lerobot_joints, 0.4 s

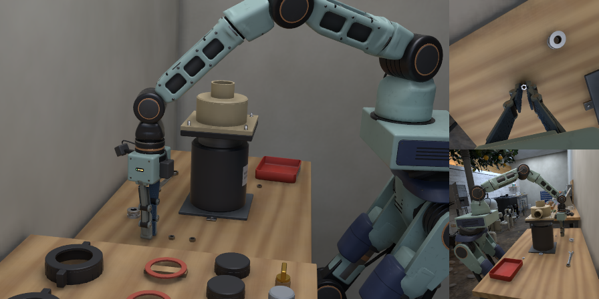R joints -24 66 -18 72 23 45 20, 617 145 21, 0 0 -100, -34 -94 0, 12. Torso joints 353. Camera 507 1360 571, -4 -96 -28, -100 3 4
{"j1.pos": -24.4, "j2.pos": 65.8, "j3.pos": -18.0, "j4.pos": 72.5, "j5.pos": 23.3, "j6.pos": 45.1, "j7.pos": 20.1, "grip.pos": 9, "t1.pos": 353.1}

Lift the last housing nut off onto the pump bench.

{"j1.pos": -24.4, "j2.pos": 65.8, "j3.pos": -18.0, "j4.pos": 72.5, "j5.pos": 23.3, "j6.pos": 45.1, "j7.pos": 20.1, "grip.pos": 20, "t1.pos": 353.1}
